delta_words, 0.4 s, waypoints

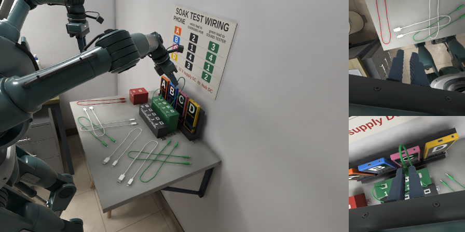R 51 359 816, 51 82 25, 43 0 -90, 9. L -355 293 860, 7 100 0, 9 0 -100, 13. Base. Camera 606, 8 55 83, 99 -14 0

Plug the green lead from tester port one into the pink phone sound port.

R right 51 down 15 away 2 tipaway 7 ccw 6 tipright 13 close 9 L right 0 B500500500
